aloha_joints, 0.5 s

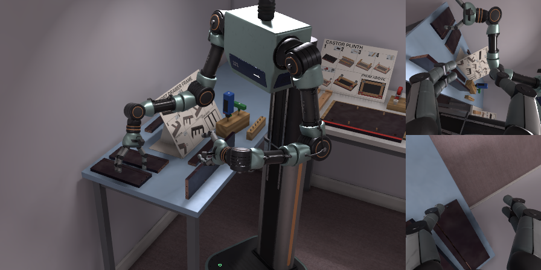R joints 13 4 82 23 -79 -9, 553 -194 109, 27 31 -91, 95 8 31, 108, tips 0 -63 146, 12 62 147, -12 62 146. L joints -10 14 113 87 -87 88, 365 70 290, 1 -96 -28, -25 -27 93, 62, tips 0 40 145, 12 -39 147, -12 -39 146. Torso joints 932. Base. Camera 1207 1403 1270, -46 -73 -51, -85 53 0
[-0.175, 0.252, 1.966, 1.523, -1.521, 1.544, 0.49, 0.000, 0.040, 0.145, 0.012, -0.039, 0.147, -0.012, -0.039, 0.146, 0.225, 0.075, 1.431, 0.401, -1.377, -0.157, 0.86, 0.000, -0.063, 0.146, 0.012, 0.062, 0.147, -0.012, 0.062, 0.146, 0.932, 0.000, 0.000, 0.000]

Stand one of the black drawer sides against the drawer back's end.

[-0.177, 0.253, 1.968, 1.524, -1.521, 1.543, 0.49, 0.000, 0.040, 0.145, 0.012, -0.039, 0.147, -0.012, -0.039, 0.146, 0.389, 0.124, 1.183, 0.140, -1.556, -0.527, 0.86, 0.000, -0.064, 0.146, 0.012, 0.062, 0.147, -0.012, 0.063, 0.146, 0.932, 0.000, 0.000, 0.000]
